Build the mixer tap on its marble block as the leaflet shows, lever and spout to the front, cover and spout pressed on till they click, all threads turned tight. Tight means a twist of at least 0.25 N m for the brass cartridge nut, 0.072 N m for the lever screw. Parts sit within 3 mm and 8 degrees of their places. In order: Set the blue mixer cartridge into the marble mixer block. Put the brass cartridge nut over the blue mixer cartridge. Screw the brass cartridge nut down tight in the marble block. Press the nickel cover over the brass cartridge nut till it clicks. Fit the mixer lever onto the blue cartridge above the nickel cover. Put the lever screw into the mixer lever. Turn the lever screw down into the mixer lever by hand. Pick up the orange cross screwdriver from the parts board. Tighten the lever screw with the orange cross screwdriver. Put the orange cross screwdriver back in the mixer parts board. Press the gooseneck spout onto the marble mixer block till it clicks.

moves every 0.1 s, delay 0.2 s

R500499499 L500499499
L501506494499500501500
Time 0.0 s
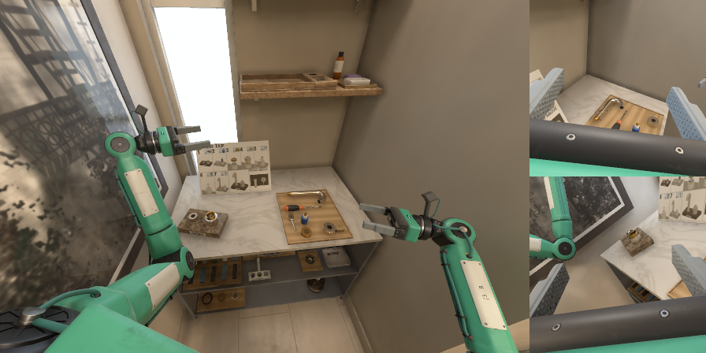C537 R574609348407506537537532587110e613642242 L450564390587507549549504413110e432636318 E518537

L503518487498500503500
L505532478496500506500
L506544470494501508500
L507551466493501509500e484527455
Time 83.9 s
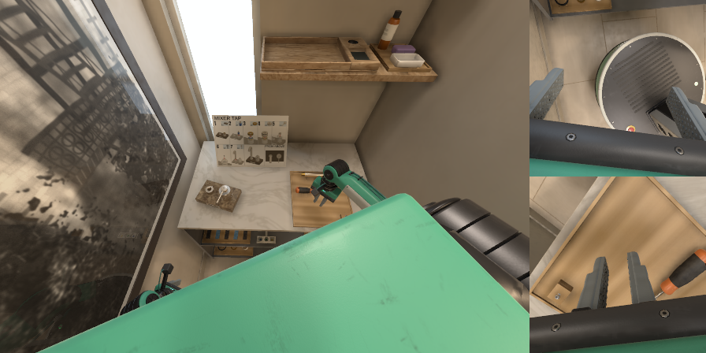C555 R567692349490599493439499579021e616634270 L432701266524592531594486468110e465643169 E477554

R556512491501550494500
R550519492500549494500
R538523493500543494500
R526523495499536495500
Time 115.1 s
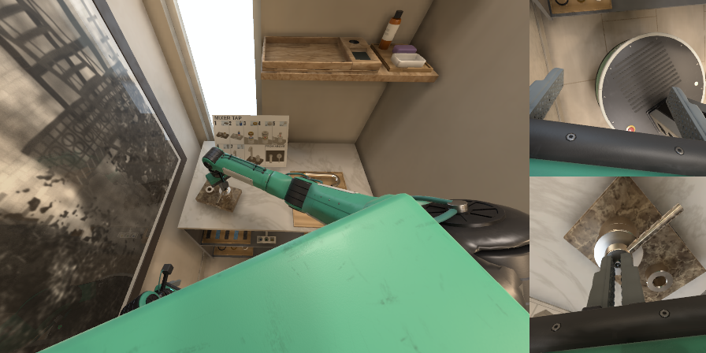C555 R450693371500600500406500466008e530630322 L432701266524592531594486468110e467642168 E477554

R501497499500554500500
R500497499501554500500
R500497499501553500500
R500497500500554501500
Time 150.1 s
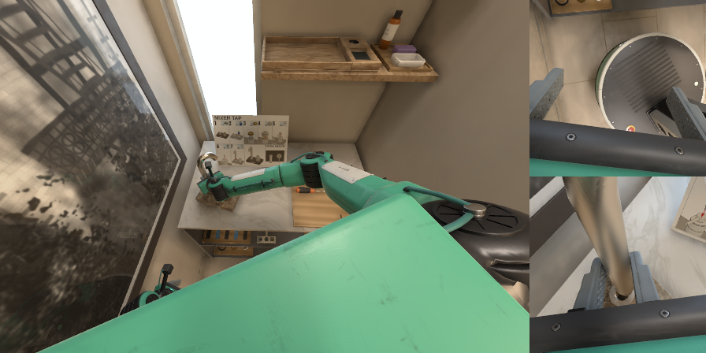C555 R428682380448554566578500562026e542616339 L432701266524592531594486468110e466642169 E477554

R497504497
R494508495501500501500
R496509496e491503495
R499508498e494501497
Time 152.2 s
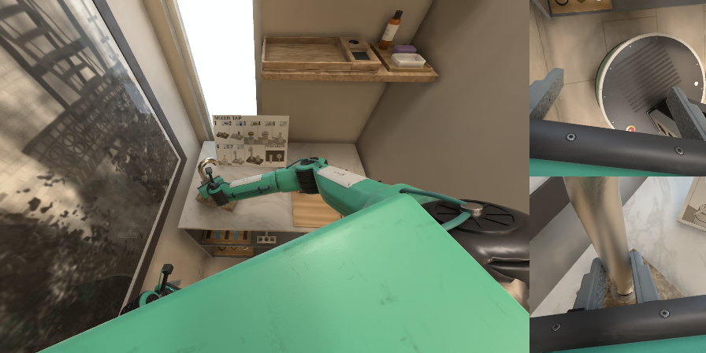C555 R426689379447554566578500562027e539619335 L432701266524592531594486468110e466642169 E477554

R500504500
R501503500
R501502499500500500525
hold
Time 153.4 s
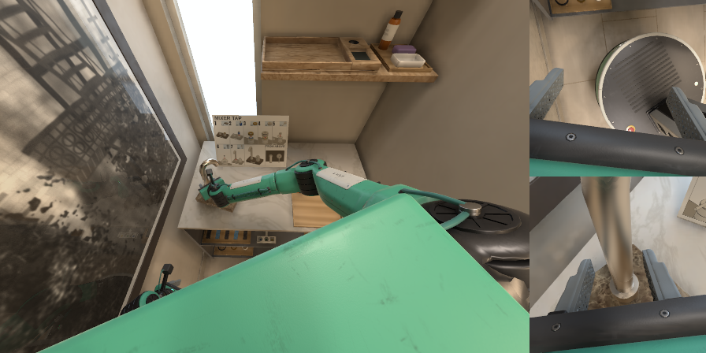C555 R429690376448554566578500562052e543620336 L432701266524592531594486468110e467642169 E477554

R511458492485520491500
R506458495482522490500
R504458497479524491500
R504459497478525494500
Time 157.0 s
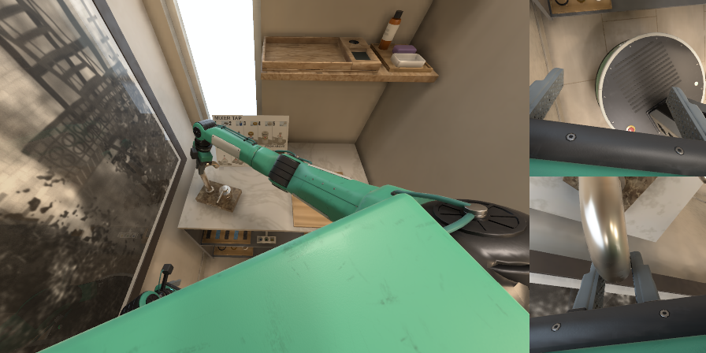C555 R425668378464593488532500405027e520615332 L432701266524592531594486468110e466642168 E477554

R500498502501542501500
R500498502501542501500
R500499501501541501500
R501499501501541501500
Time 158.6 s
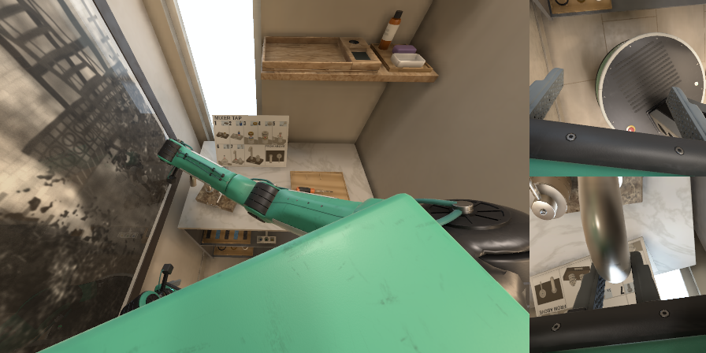C555 R427668381514592537405501532027e500620312 L432701266524592531594486468110e467642169 E477554

hold
R500502499
R500505500
R500507500
R500511500
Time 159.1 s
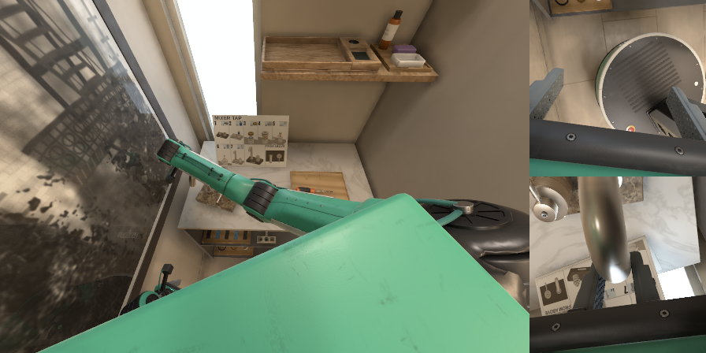C555 R427668381514592537405501532027e499619313 L432701266524592531594486468110e466642169 E477554

R501511500
hold
hold
hold
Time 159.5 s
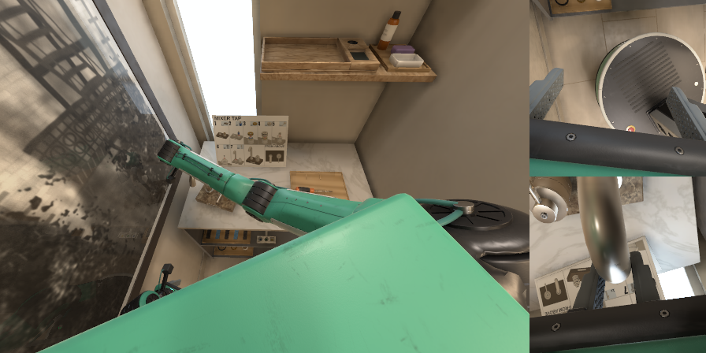C554 R426669382513592538405500532027e498619314 L432701267524592531594486468110e465643170 E477554

R499502500
R499494499e504500503
R499493499
hold
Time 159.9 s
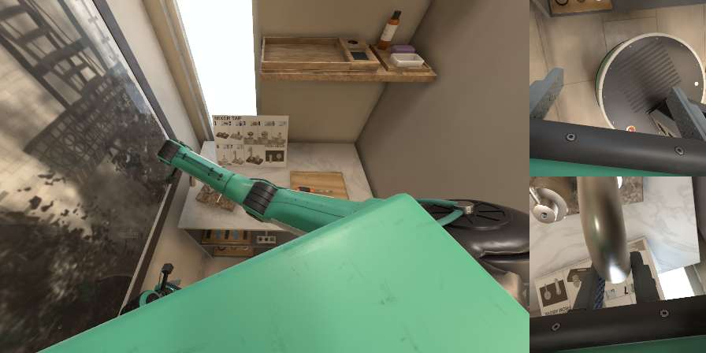C555 R427669381513592537405501532027e500620313 L432701266524592531594486468110e466643169 E477554

hold
R498492499500500501533
hold
hold
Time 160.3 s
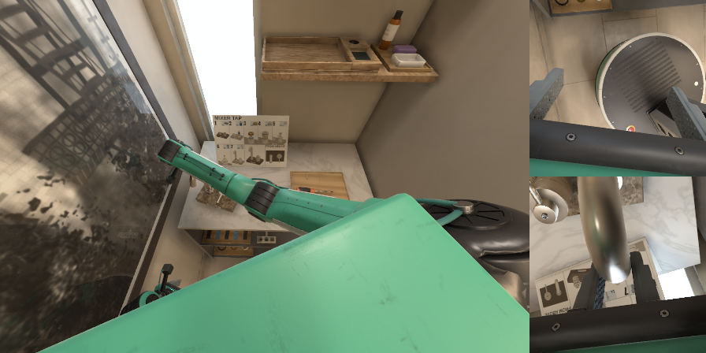C555 R427669380513592537405501532027e501620313 L432701266524592531594486468110e467642168 E477554

hold
R502501499
hold
hold
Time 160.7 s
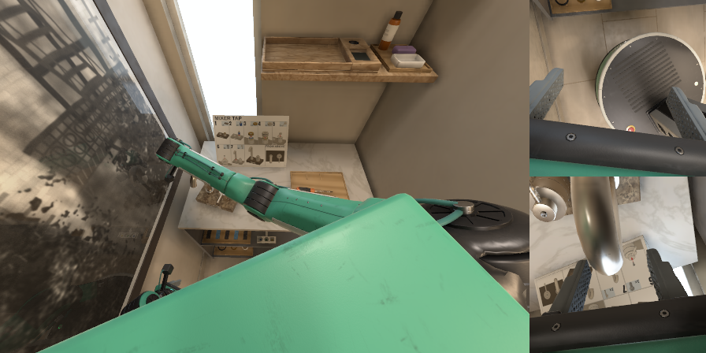C555 R426667380512592537405500532060e500620313 L432701266524592531594486468110e466642169 E477554

hold
hold
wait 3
R500483493
R498467486500499500500
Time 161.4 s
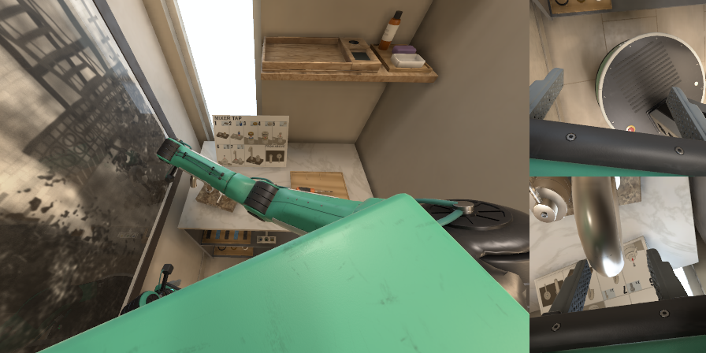C555 R427667380513592537405500532060e501620313 L432701266524592531594486468110e467642169 E477554

R502455482500497500500
R510452482500494500500
R530466488500487500500
R551482495500480500500e553529509
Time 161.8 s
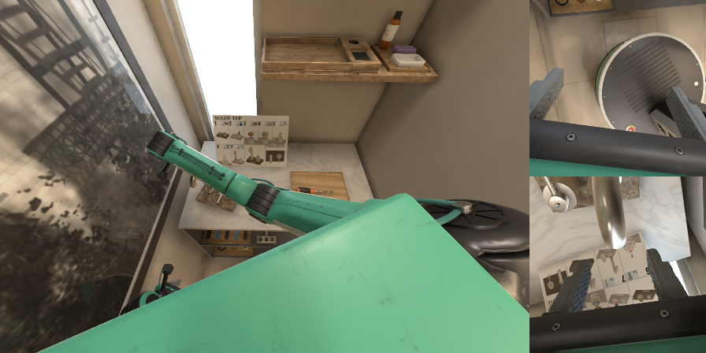C555 R429648373509592538403499524060e503622312 L432701266525592531594486468110e467642169 E477554

R560491499499476499500
R558492499499477499500
R548493498500481499500
R536494498500485499500
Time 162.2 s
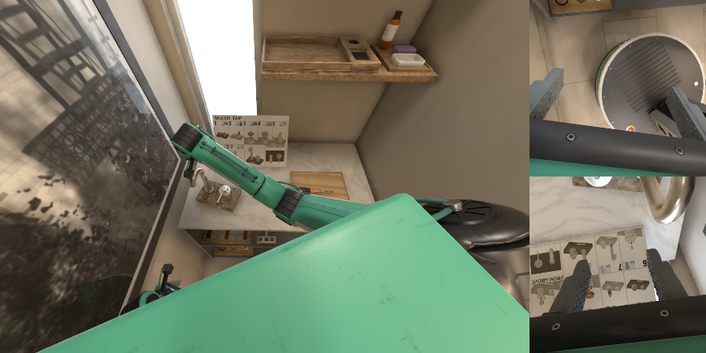C555 R453643372496592539400499490060e527634315 L432701266524592531594486468110e466642169 E477554

R520497499
R506499500499498500500
hold
hold
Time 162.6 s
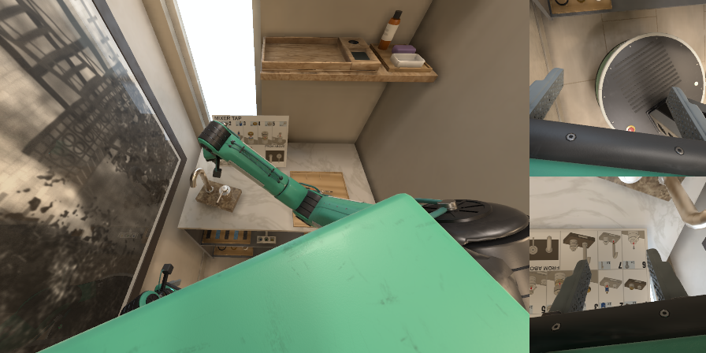C555 R460642372492592538402499480060e538637316 L432701266524592531594486468110e466643169 E477554

hold
hold
hold
R501499499
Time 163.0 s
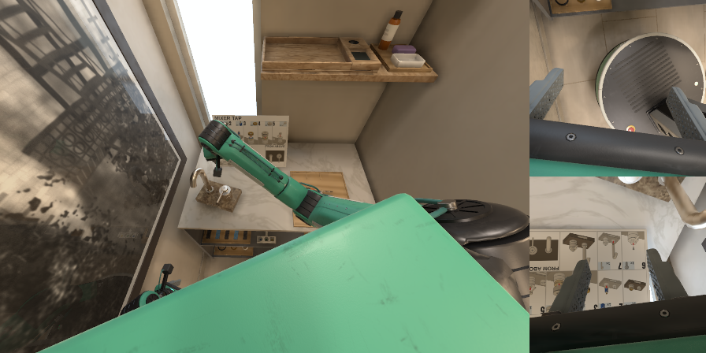C555 R460642372492592538402500480060e538637316 L432701266524592531594486468110e466642169 E477554

hold
hold
hold
hold
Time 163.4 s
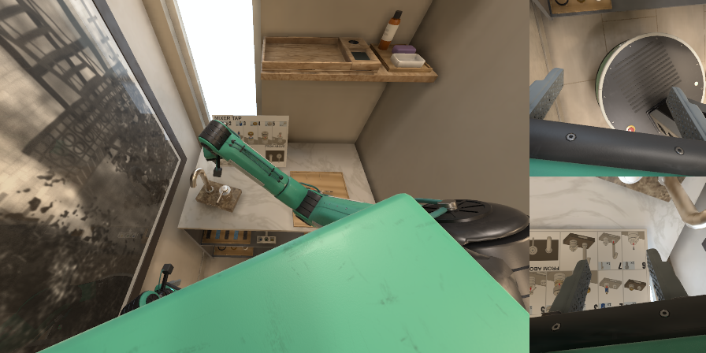C555 R460642372492592538402500480060e538637316 L432701266524592531594486468110e466642169 E477554

hold
hold
hold
hold
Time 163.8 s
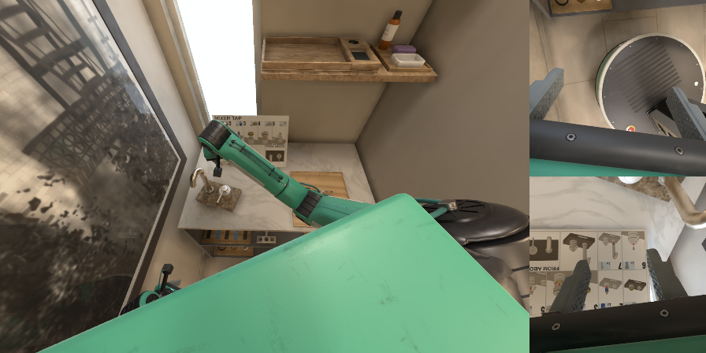C555 R460642372492592538402500480060e538637316 L432701266524592531594486468110e466642169 E477554

done
